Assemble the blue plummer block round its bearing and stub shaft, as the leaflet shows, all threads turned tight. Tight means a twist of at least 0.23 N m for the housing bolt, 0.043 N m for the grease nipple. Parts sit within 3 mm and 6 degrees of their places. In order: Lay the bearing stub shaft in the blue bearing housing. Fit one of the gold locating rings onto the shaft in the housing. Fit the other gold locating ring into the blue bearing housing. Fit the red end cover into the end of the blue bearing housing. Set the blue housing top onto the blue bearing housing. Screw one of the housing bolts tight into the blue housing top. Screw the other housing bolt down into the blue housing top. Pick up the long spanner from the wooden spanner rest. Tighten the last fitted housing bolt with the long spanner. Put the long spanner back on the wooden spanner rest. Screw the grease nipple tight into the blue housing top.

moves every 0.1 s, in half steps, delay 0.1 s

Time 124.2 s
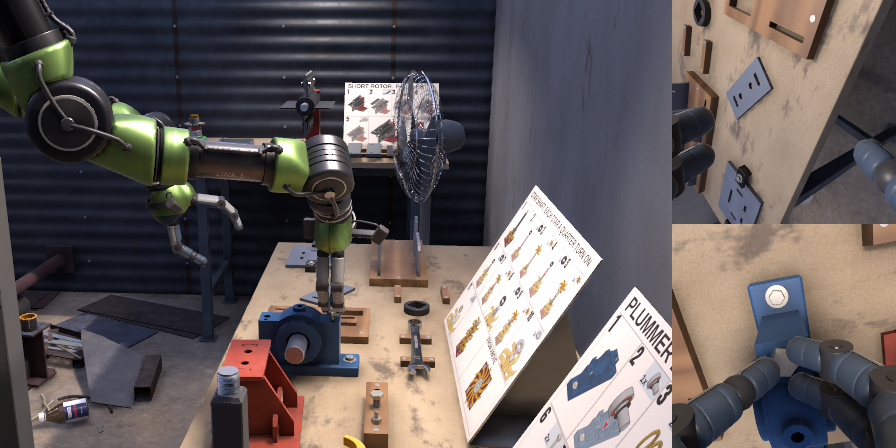C515 R496607526501600498497498400004t500489645i512510647m488509646e413531488 L440603592570571510431571485080t500550645i512452646m488452646e333517590

R496496500502330504500
R494496498502330504500
R494494498500330504500
R494494496498332504500
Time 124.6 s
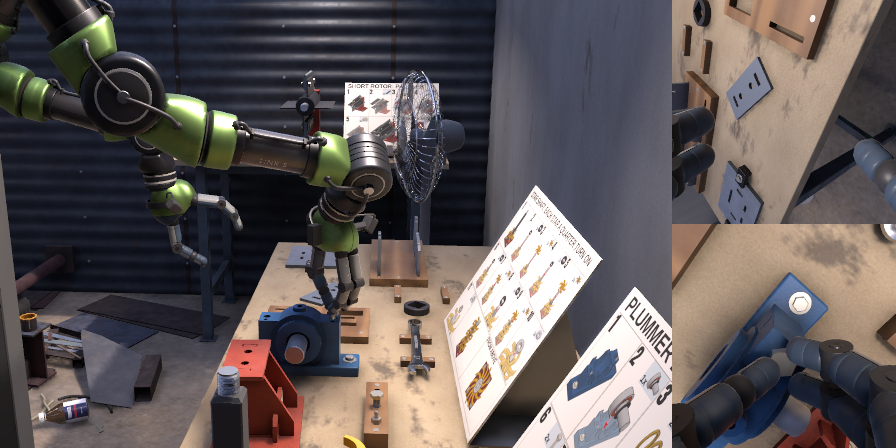C515 R496607526502600500576499435004t500489645i512510647m488509646e429523492 L440603592570571510431571485080t500550645i512452646m488452646e333517590

R494494496498332504500
R494496494496332502500
R496496494496330502500
R498496494496330500500
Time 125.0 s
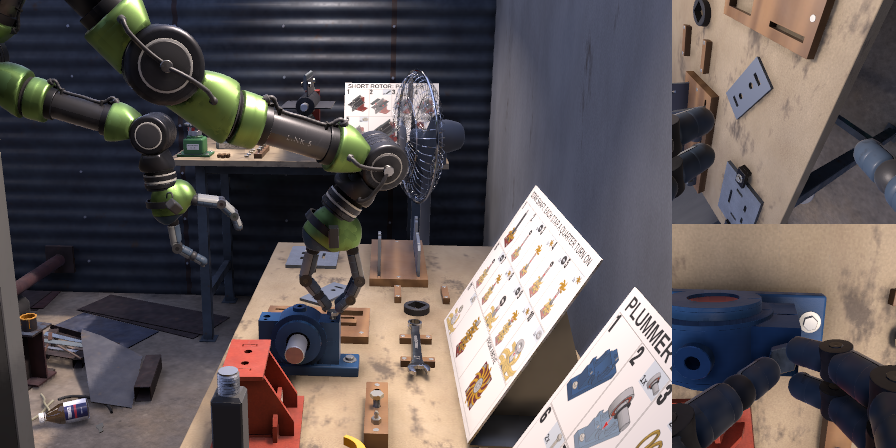C515 R496607526501600501598498518004t500489645i512510647m488509646e439514500 L440603593570571510431571485080t500550645i512452646m488452646e333517590

R500496494496330500500
R500498494496330500500
R500498494496330500500
R502498494496330498500
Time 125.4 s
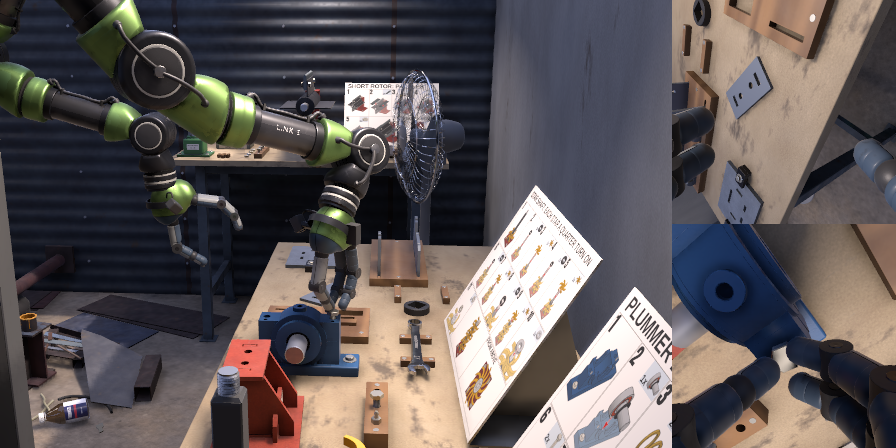C515 R496607526500600502547498588004t500489645i512510647m488509646e434516505 L440603593570571510431571485080t500550645i512452646m488452646e333517590

R502498494496330496500
R504498496496330496500
R502496498498330494500
R504496498498328494500
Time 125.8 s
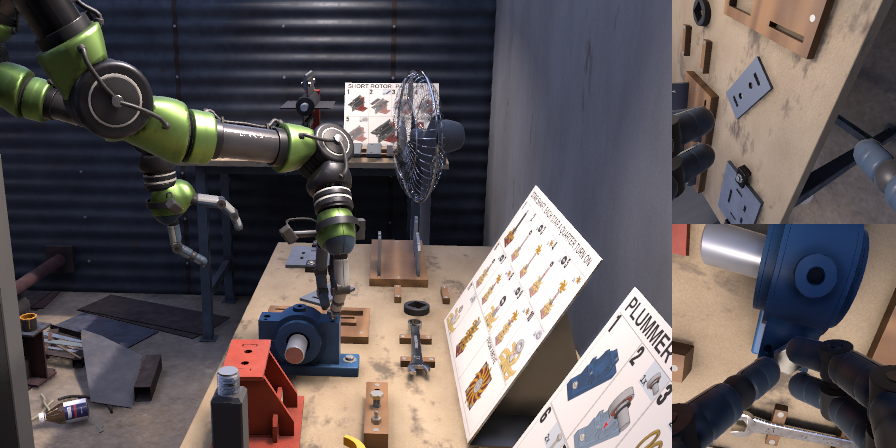C515 R496607526498600502461498592004t500489645i512510647m488509646e420525501 L440603593570571510431571485080t500550645i512452646m488452646e333517590

R502496498500330494500
R502496500500338494500
R502496500500352494500
R504496502502370494500
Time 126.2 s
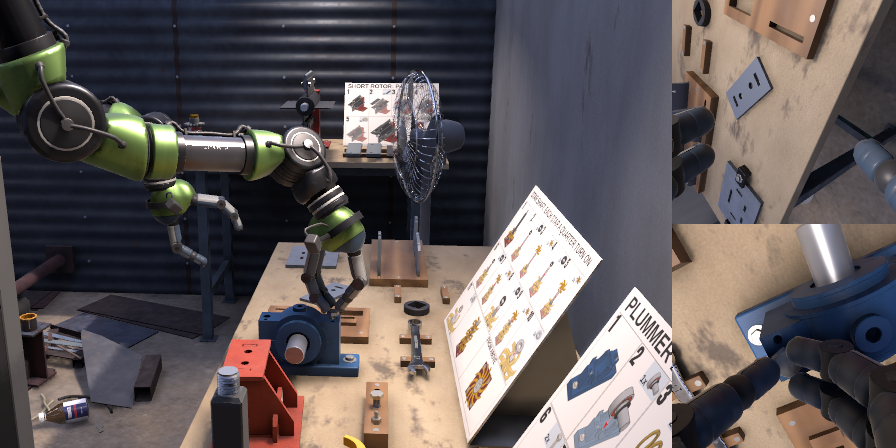C515 R496607526497600500404497528004t500489645i512510647m488509646e407532493 L440603592570571510431571485080t500550645i512452646m488452646e333517590

R506504500502408494500
R504512500
R502514500502478496500
R500516498502498498500m500501501
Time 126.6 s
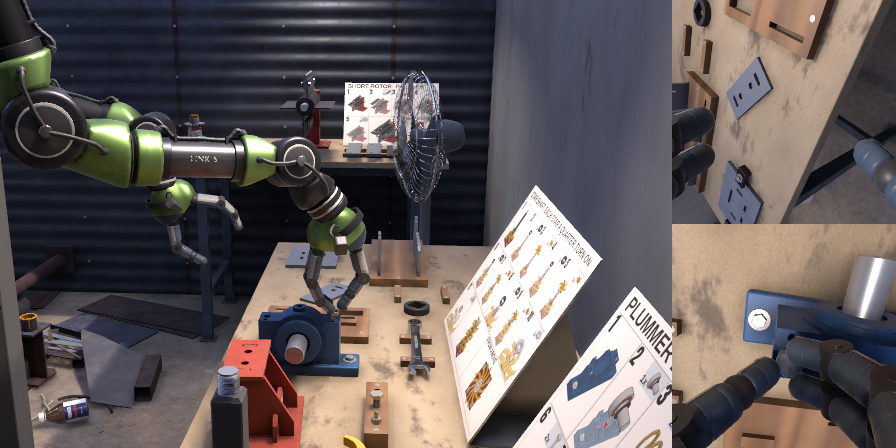C515 R497607526499600500402499480004t500489645i512510647m488509646e403533489 L440603592570570510431571485080t500550645i512452646m488452646e333517590

R500516496500534498500
R500516496500570500500
R500514496498604500500
R502514494498630500500m500504504
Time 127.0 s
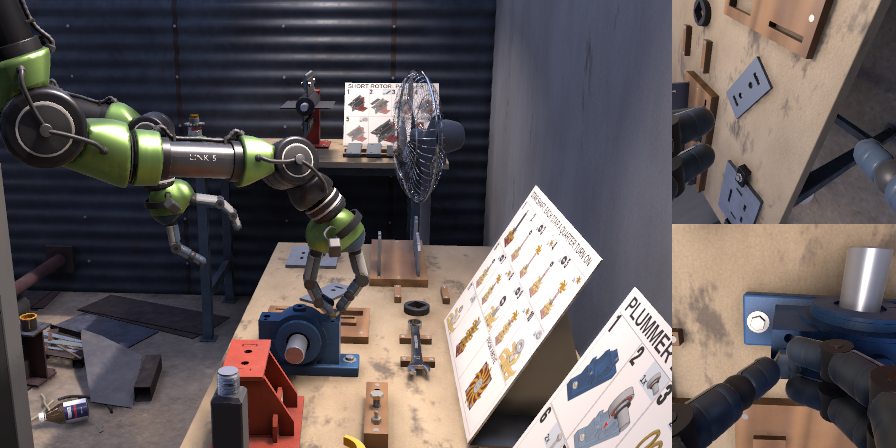C515 R497608526499600500400499498003t500489645i512510647m488507644e403533489 L439603592570570510431571485080t500550645i512452646m488452646e333517590

R502514494498650498500
R502512494498664496500m500506505
R502512494496670496500m500507505
R500512494494672498500m500509506
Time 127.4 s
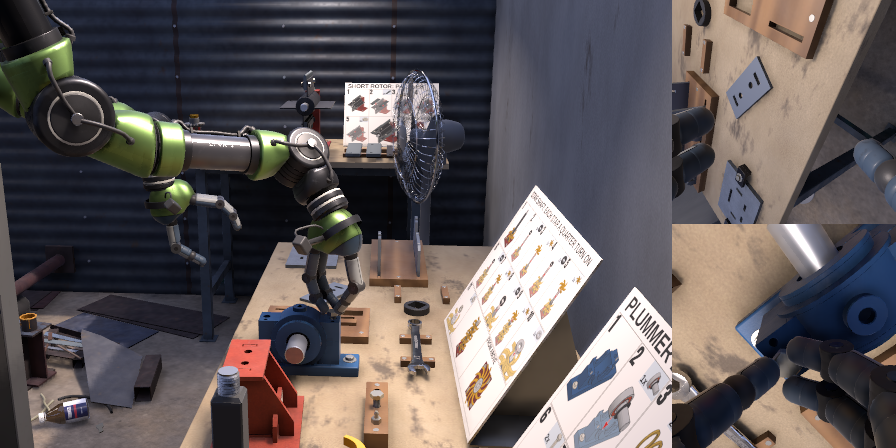C515 R496608526499600502426498568002t500489645i512510647m488506644e410530495 L439603593570570510431571485080t500550645i512452646m488452646e333517590

R500512494494672500500m500510506
R500512494494672500500m500511507
R500512494496670500500m500513507
R497512492496670502500m500515508
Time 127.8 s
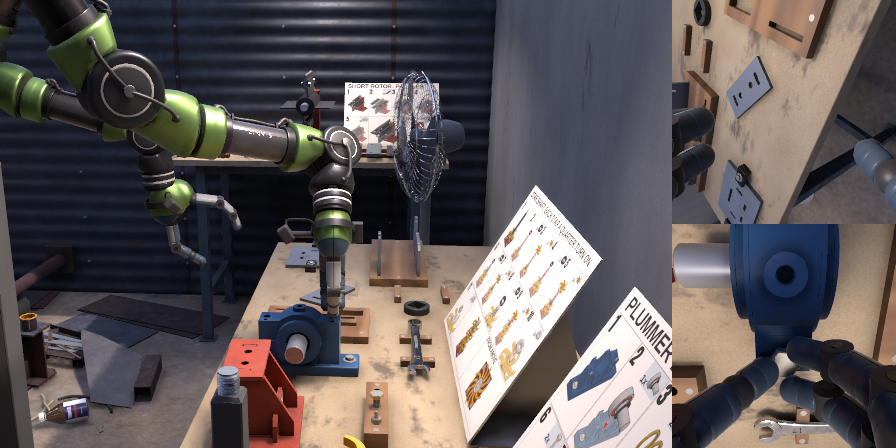C515 R496608526501600502507498600002t500488646i512510647m488504644e425523503 L439603593570570510431571485080t500550645i512452646m488452646e333517590

R497512492496670502500m500517508
R495512492498672504500t500502500m500519508
R496512494498672504500m500520509
R494512494498672504500t500503500m500522509
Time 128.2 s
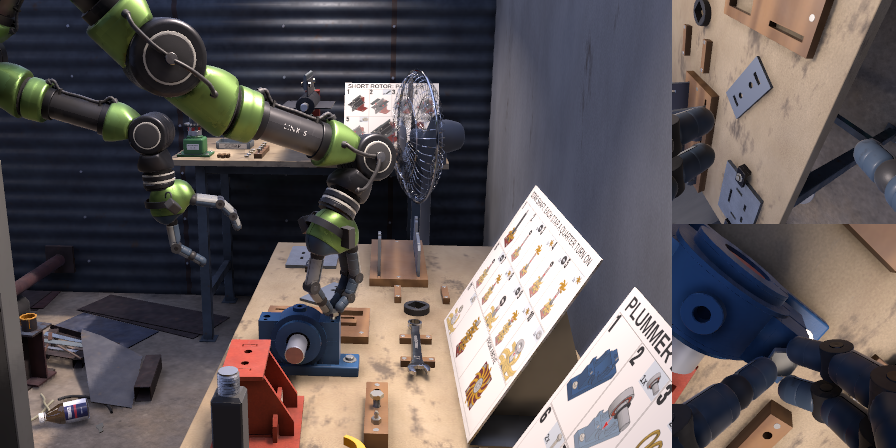C515 R496608526502600501582498557002t500487646i512510647m488503644e439512505 L440603593570570510431571485080t500550645i512452646m488452646e333517590

R496514496500670504500m500523509
R496514498500670502500t500503499m500524508
R496516498500670502500m500524508
R496518496502672502500m500525507
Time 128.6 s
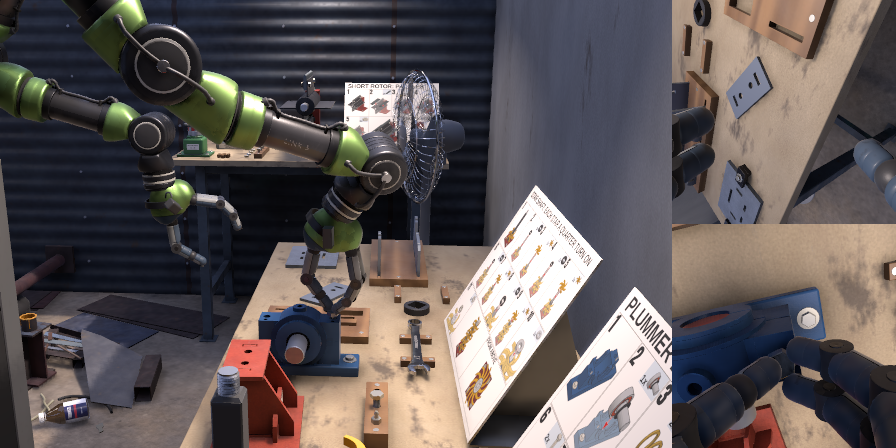C515 R496608527502600500596498471001t500490645i512510647m488506646e439514499 L440603593570570510431571485080t500550645i512452646m488452646e333517590

R496518496502672502500
R494518494504672502500m500524507
R494518494504672504500t500500499
R493520492504672502500t500499500
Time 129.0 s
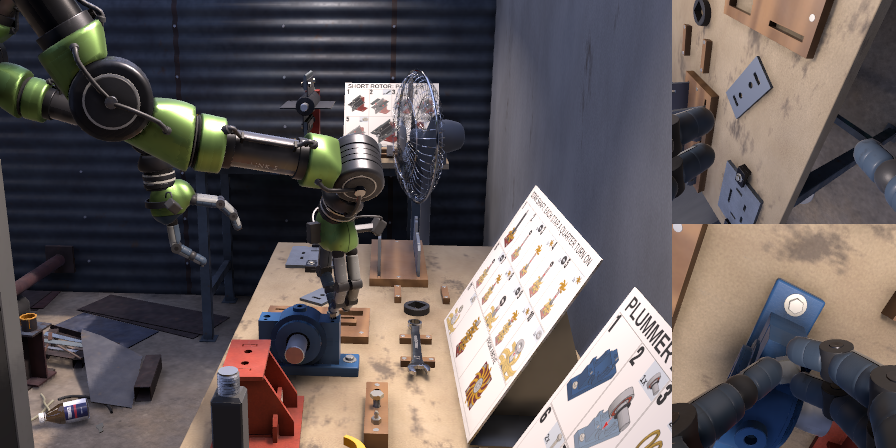C515 R497607527502600498537498407003t500490645i512510647m488511647e426525491 L440603593570570510431571485080t500550645i512452646m488452646e333517590

R494520494504668502500
R492520495504658500500m500520506
R492520497504646500500
R492518499504614498500m500518505
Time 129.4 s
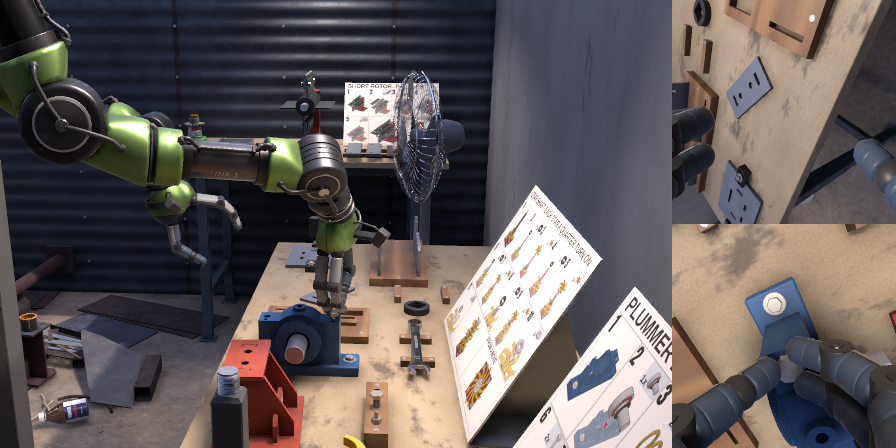C515 R498607526500600498453498412005t500490645i512510647m488513647e411531488 L440603592570570510431571485080t500550645i512452646m488452646e333517590

R492514499504572498500m500517505
R492508501m500515505
R492502499
R498488500m500493498
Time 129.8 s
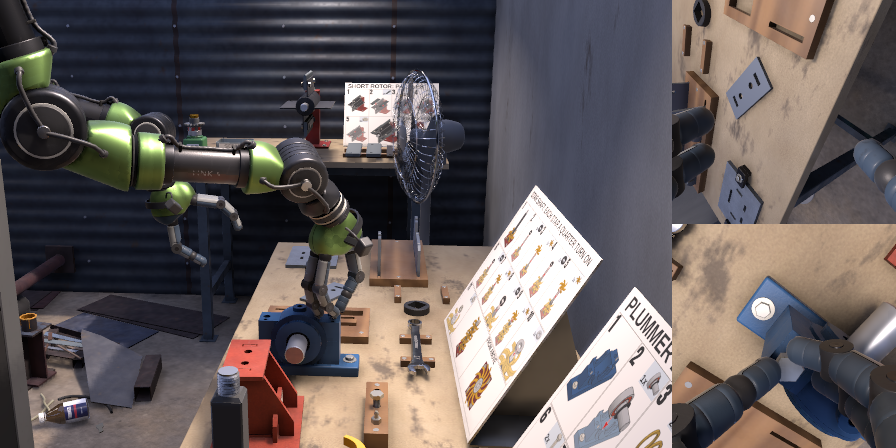C515 R497608526500600500423500437011t500490645i512510647m488524651e404533487 L440603592570570510431571485080t500550645i512452646m488452646e333518590

Rm500489497
Rm500487496
Rm500491497
hold
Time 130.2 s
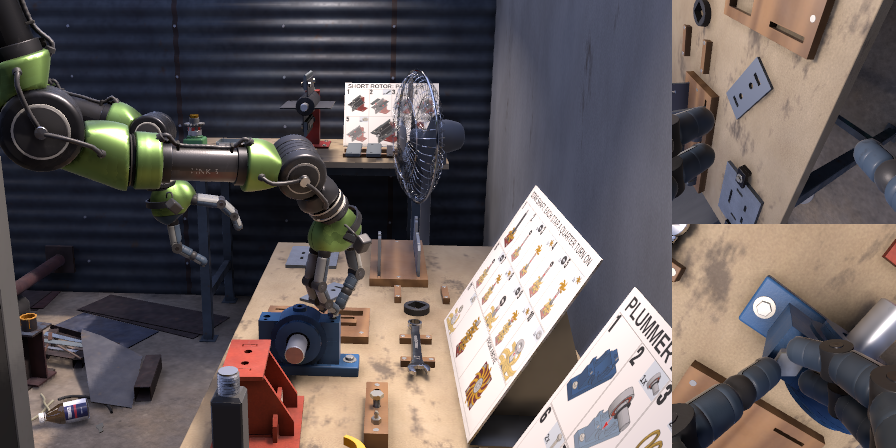C515 R497607526500600500422500438006t500490645i512510647m488514648e403533487 L440603592570571510431571485080t500550645i512452646m488452646e333517590

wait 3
R500500500
hold
hold
R500500500500494500500
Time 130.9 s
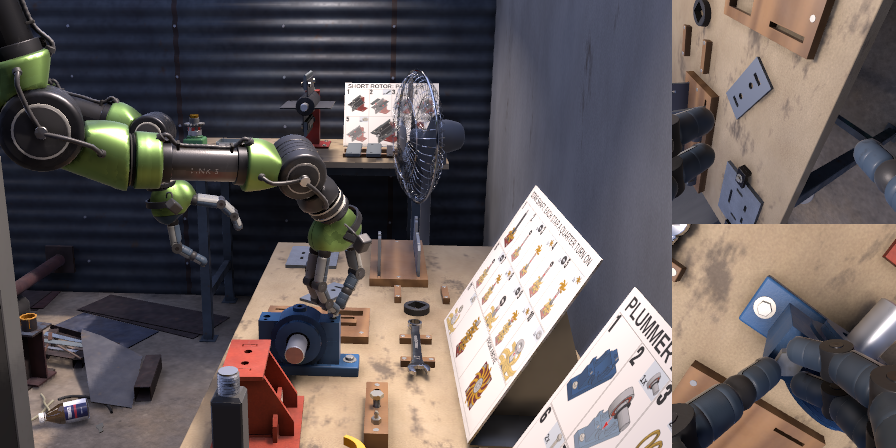C515 R497607526500600500422500438004t500490645i512510647m488511647e403533487 L440603592570571510431571485080t500550645i512452646m488452646e333517590

R498500500500462500500
R498500500498424500500
R496500500500388500500
R498500500500362500500
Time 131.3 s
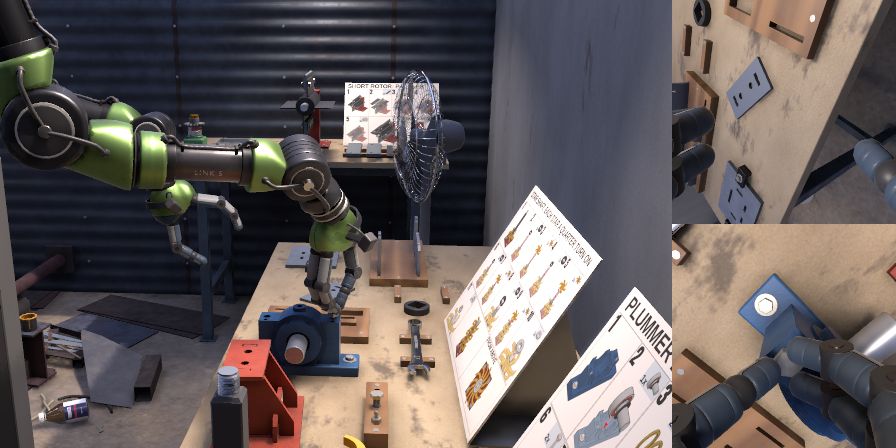C515 R497607526500600499437499422004t500490645i512510647m488510647e405533487 L440603592570570510431571485080t500550645i512452646m488452646e333517590

R496498502502346500500
R498498502502336502500m500501500
R496496502502332502500
R496496500502330504500
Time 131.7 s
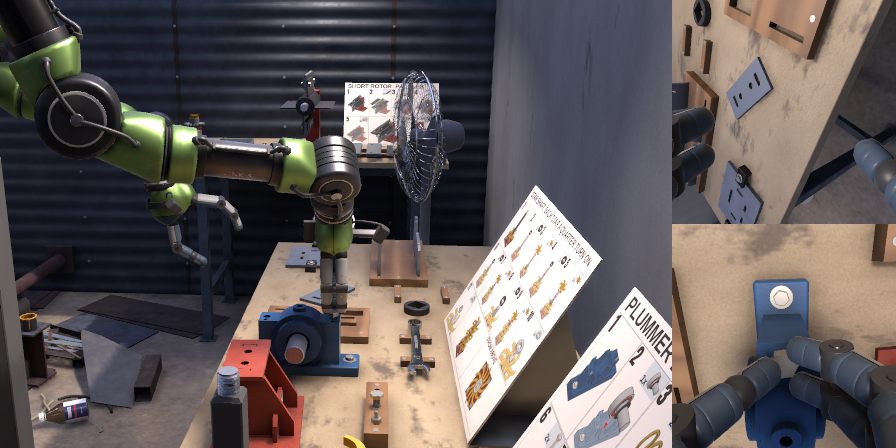C515 R496608526501600498512498401004t500490645i512510647m488510647e415530488 L440603592570571510431571485080t500550645i512452646m488452646e333517590

R494496498502330504500
R494496496500330504500
R494496496500332504500
R494496494498332504500
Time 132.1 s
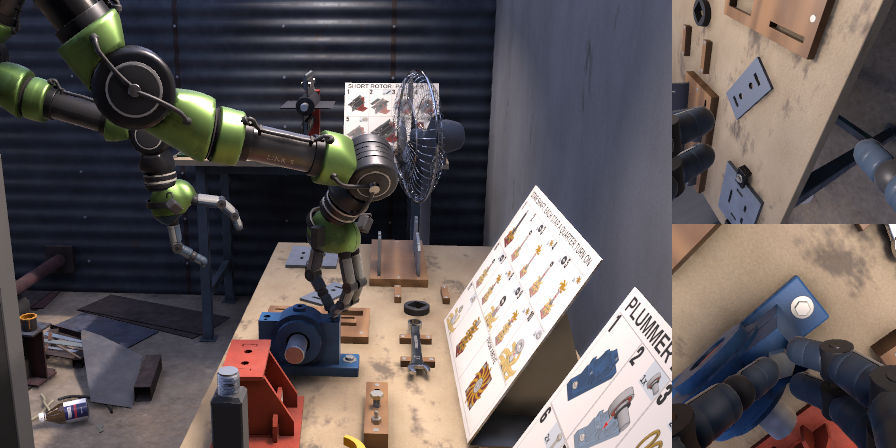C515 R496608526502600500585498448005t500489645i512510647m488510647e431521493 L440603593570571510431571485080t500550645i512452646m488452646e333517590

R494496494498332504500
R496496494496330502500
R496496494496330502500
R498496494496330500500
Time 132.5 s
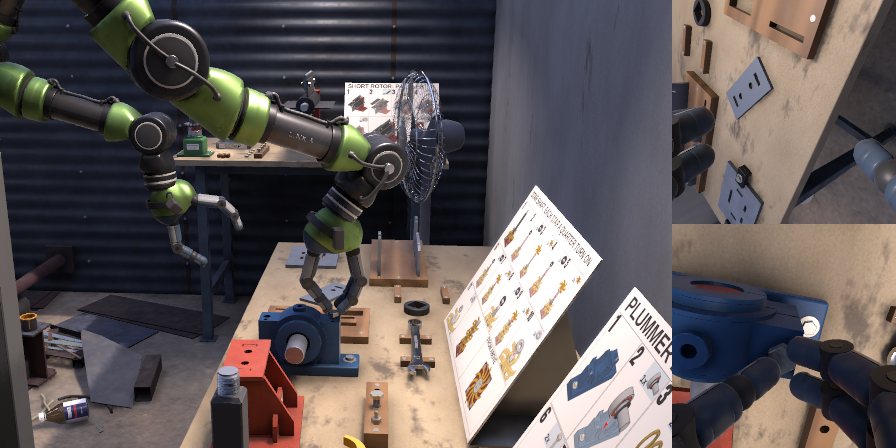C515 R496608526501600502594498533004t500489645i512510647m488510647e440513501 L440603593570571510431571485080t500550645i512452646m488452646e333517590

R500496494496330500500
R500496494496330498500
R502498494496330498500
R502498496496330496500
